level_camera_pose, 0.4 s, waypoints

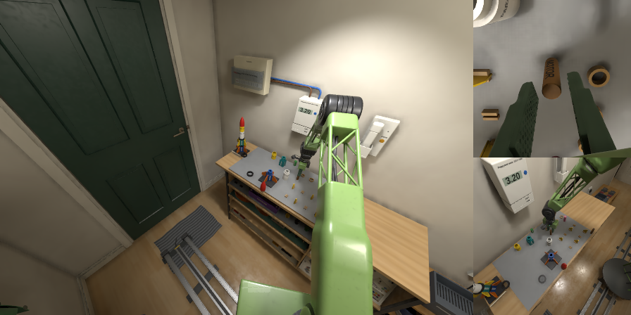R 480 860 858, 0 100 0, 46 0 89, 32. Base. Camera 931, 0 63 78, 100 0 0
R620715464500600500546500589032 B500500500

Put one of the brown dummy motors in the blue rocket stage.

R620716464500600500546500589032
